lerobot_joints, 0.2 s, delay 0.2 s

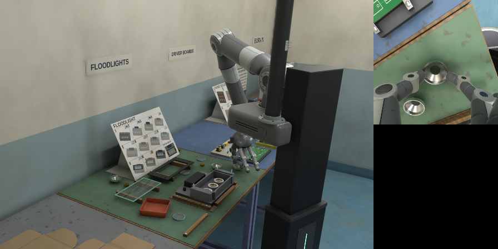R joints 4 69 -26 114 85 28 77, 430 -208 44, 1 0 -100, -99 17 -1, 41, tips 0 -33 176, 30 124 157, 0 31 178, -30 125 157. Torso joints 989. Base. Camera -852 1114 830, 76 -57 -31, -59 -81 4
{"j1.pos": 3.6, "j2.pos": 69.2, "j3.pos": -26.4, "j4.pos": 113.5, "j5.pos": 85.0, "j6.pos": 28.4, "j7.pos": 76.8, "grip.pos": 27, "thumb_x.pos": 0.0, "thumb_y.pos": -32.9, "thumb_z.pos": 175.7, "index_x.pos": 30.3, "index_y.pos": 124.5, "index_z.pos": 156.6, "middle_x.pos": 0.0, "middle_y.pos": 31.2, "middle_z.pos": 178.1, "ring_x.pos": -30.3, "ring_y.pos": 124.9, "ring_z.pos": 156.9, "t1.pos": 989.3, "forward.pos": 0.0, "left.pos": 0.0, "turn_left.pos": 0.0}

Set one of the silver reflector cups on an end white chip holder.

{"j1.pos": 3.6, "j2.pos": 69.3, "j3.pos": -26.4, "j4.pos": 113.4, "j5.pos": 84.8, "j6.pos": 28.4, "j7.pos": 76.9, "grip.pos": 12, "thumb_x.pos": 0.0, "thumb_y.pos": -26.1, "thumb_z.pos": 175.8, "index_x.pos": 30.3, "index_y.pos": 125.1, "index_z.pos": 156.3, "middle_x.pos": 0.0, "middle_y.pos": 24.8, "middle_z.pos": 178.3, "ring_x.pos": -30.3, "ring_y.pos": 124.3, "ring_z.pos": 156.5, "t1.pos": 989.2, "forward.pos": -0.1, "left.pos": 0.0, "turn_left.pos": 0.0}
